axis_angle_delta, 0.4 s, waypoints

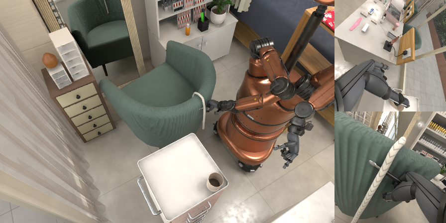R 383 -148 663, 39 -16 -91, -9 -99 14, 0, tips 12 30 105, 19 38 45, 4 37 42, -10 36 44. L 438 387 1049, 98 4 -20, 17 -71 68, 61, tips 13 11 103, 13 -89 104, 5 -36 62, -8 -34 56. Camera 1000 491 1971, -25 -49 -84, -87 49 -3

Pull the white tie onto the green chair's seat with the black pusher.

right position: -1.0 -0.1 1.4; rotation: 0.77 -0.29 0.56 1.5; gripper: 0.0; thumb: 0.0 0.0 0.0; index: 0.0 0.1 -0.1; middle: 0.0 0.1 0.0; ring: 0.0 0.1 0.0
left position: 0.0 -0.1 0.0; gripper: 6.1; thumb: 0.0 0.0 0.0; index: 0.0 0.1 0.0; middle: 0.1 0.1 -0.1; ring: 0.0 0.0 0.0
